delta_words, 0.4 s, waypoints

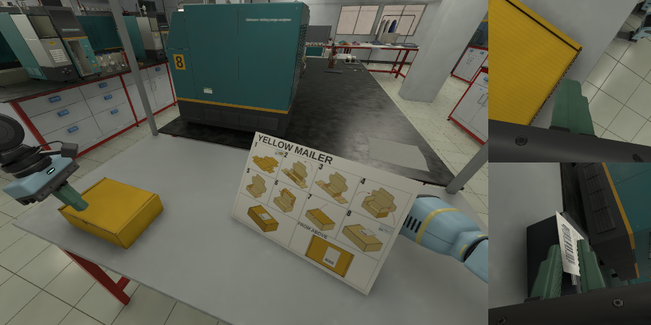R 296 460 545, -64 17 75, 4 -97 26, 18. L -401 362 307, 26 96 1, 2 0 -100, 0. Base. Camera 1394, 0 60 80, 100 0 0

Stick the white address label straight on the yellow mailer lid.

R left 5 away 6 tipaway 0 close 1 L right 0 open 1 B500500500
